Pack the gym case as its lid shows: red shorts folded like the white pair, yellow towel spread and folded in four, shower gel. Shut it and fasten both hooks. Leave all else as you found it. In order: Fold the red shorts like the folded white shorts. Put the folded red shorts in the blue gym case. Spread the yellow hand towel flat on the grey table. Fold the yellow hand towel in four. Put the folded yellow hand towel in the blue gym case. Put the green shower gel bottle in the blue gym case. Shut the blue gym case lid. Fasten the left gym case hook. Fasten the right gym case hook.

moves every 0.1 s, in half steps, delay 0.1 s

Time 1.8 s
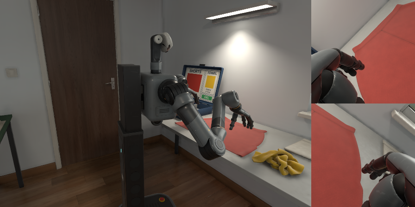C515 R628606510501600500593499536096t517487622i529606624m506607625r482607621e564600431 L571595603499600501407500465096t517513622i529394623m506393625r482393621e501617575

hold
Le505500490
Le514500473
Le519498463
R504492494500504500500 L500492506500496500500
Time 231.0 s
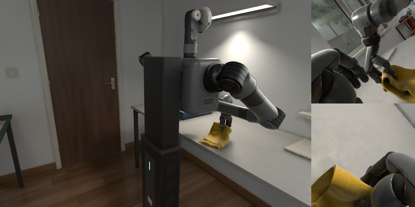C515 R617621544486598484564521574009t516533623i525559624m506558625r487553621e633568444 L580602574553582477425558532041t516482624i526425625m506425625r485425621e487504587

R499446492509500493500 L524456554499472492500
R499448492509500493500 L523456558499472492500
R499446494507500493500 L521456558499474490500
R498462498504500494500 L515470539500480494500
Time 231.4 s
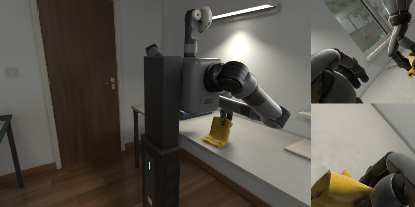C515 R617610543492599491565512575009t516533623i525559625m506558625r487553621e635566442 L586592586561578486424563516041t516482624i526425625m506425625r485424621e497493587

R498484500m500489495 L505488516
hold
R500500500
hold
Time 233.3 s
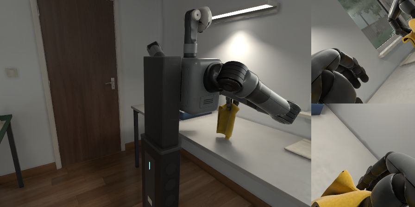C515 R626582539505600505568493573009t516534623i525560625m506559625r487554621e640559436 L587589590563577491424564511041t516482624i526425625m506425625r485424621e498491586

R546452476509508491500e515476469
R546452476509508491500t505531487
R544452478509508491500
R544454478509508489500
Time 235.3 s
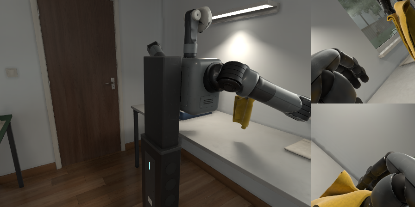C515 R645563531519597516574475563009t515534623i525560625m506559626r487555622e644552424 L587589590563577491424564511041t516482624i526425625m506425625r485424621e498491586

B501500517
B501500525
R498500502 L498500502 B501500531
B501500536
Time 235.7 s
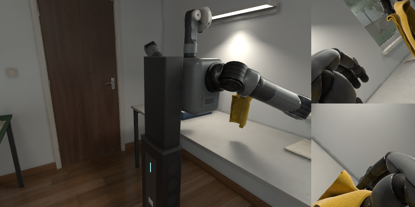C515 R641563537518597517570475567009t515535623i525560625m506560626r487555622e646552429 L581589593564577494423564507041t516482624i526425625m506425625r485424621e493491585

R498498502 B501500541
Ri498479491 B501500547
L498500500 B502500553
Rt505531486 B502500559
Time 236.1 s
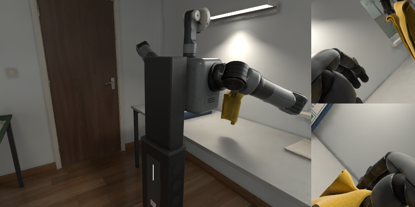C515 R632563551515597519561475575009t516535623i525560625m506559626r487554622e650552444 L564589599564577503423564497041t516482624i526425625m506425625r485424621e479491579

B502500563
B502500567
B503500571
R498500500 B503500574
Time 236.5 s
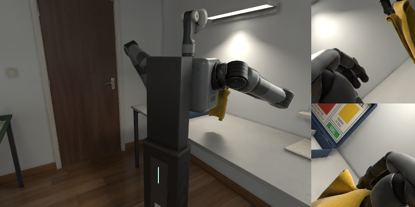C515 R614563570512597522545475586009t517535623i525560625m506559626r487554621e653552468 L539589603562577515425564482041t516482624i526425625m506425625r485424621e460491568

B502500577
L498500500 B502500580
B503500582
B503500584
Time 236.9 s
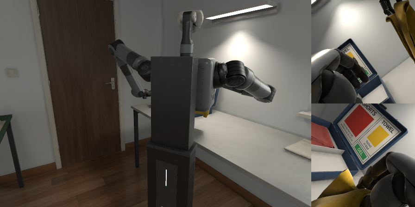C515 R589563587506597524524475594009t518535623i525560625m506559626r487553621e651552496 L507589602557577529432564465041t516482624i526425625m506425625r485424621e440491549

B503500585
B503500585
B503500585
B502500585
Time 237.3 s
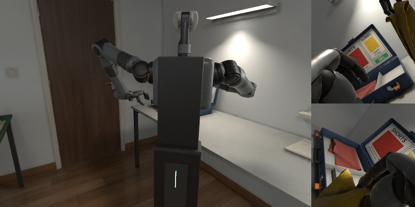C515 R554563599499597525496475597008t519535623i525560625m506559626r487552621e637552533 L472589590546577544444564447041t516482624i526425625m506425625r485424621e420491518

R500498498502498500500 B502500584
B503500582
B503500579
B503500576
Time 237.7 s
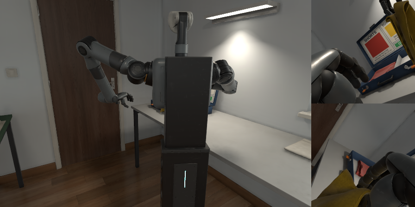C515 R522563601493597524472474593008t520535623i525561625m506559625r487551620e619552558 L444589572534577554459564435041t516482624i526425625m506425625r485424621e413491489

B502500573
B502500569
B502500564
L502498500 B502500559
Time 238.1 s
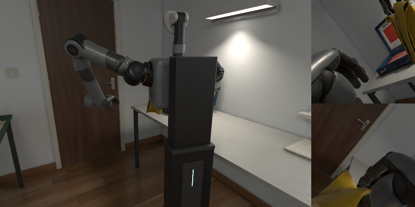C515 R498563597488597523455474586008t521535623i525561625m506558625r487551620e604552571 L427589555523577560472564428041t516482624i526425625m506425625r485424621e411491470

B502500555
B502500549
R502500500 B502500543
B502500537
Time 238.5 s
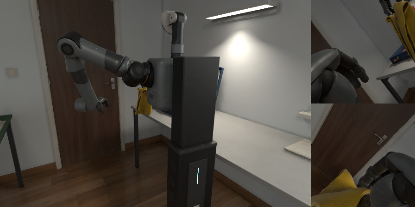C515 R478563591485597520442474577008t521535623i525561625m506558625r487551620e586552583 L415589537513577563484564425041t516482624i526425625m506425625r485424621e414491450

Rt500530486 L502500500 B501500532
R502498502 B501500526
B501500518
R502500500 B500500511
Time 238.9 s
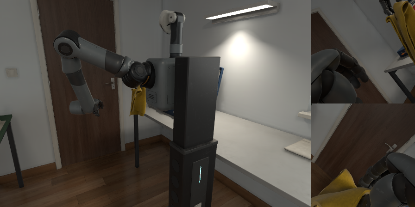C515 R467563585483597519435474571008t522535623i525561625m506558625r487551620e574552588 L410589526507577564491564424041t516482624i526425625m506425625r485424621e417491437

R504500502 L502500504 B500500505
B502500501
B507500500
B514500500
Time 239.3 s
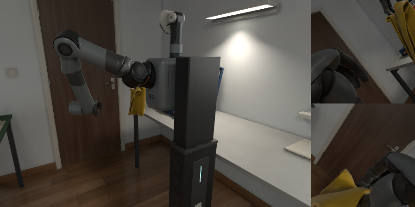C515 R466562586482597519434474571008t522535623i525561625m506558625r487551620e572552590 L409589526506577564492564424041t516482624i526425625m506425625r485424621e416492437

B520500500
R496504504498500498500 B526500500
B532500500
R498500502 B537500501
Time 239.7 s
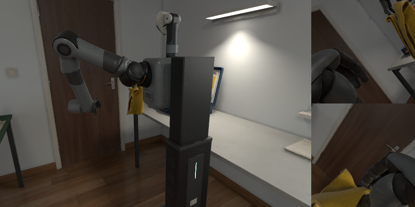C515 R460563595483597518434475571008t522535623i525561625m506558625r487551620e566552599 L403589536507577564492564424041t516482624i526425625m506425625r485424621e410492446

B542500501
B547500501
B552500500
B556500500
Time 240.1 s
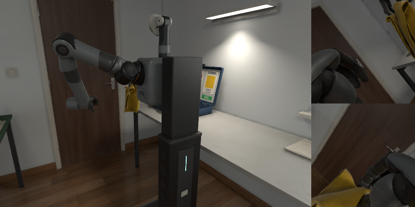C515 R449563612483597518434475571008t522535623i525561625m506558625r487551620e555552616 L392589553506577564492564424041t516482624i526425625m506425625r485424621e400492463

B560500500
B563500500
B566500500
B569500500
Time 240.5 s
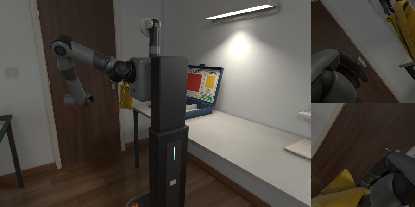C515 R436563632483597518434475571008t522535623i525561625m506558625r487551620e544552633 L379589573506577564492564424041t516482624i526425625m506425625r485424621e389492480

B570500500
B572500500
B573500500
B573500500
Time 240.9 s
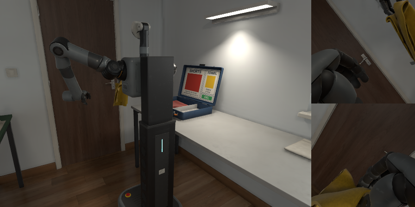C515 R420563659483597518434475571008t522535623i525561625m506558625r487551620e528552659 L363589599507577564492564424041t516482624i526425625m506425625r485424621e372492506

B573500500
B572500500
B571500500
B570500500
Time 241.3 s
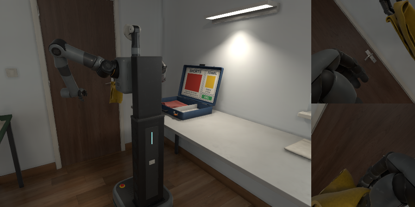C515 R400563689483597518434475571008t522535623i525561625m506558625r487551620e507552693 L343589629507577564492564424041t516482624i526425625m506425625r485424621e351492540

B566500500
B564500500
L500498496502500500500 B560500500
B557500501
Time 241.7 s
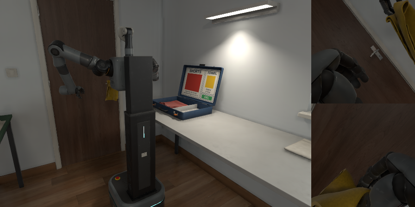C515 R385563713483597518434475571008t522535623i525561625m506558625r487551620e492552717 L328589653507577564492564424041t516482624i526425625m506425625r485424621e336492564

B553500501
B549500500
B544500500
B538500500
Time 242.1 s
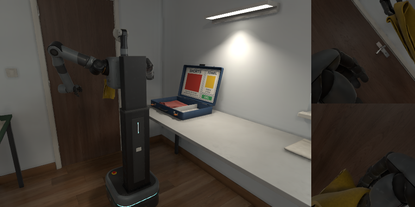C515 R373563731483597518434475571008t522535623i525561625m506558625r487551620e480552735 L316589672507576564492564424041t516482624i526425625m506425625r485424621e324492582

B532500500
B527500500
B522500500
B516500500
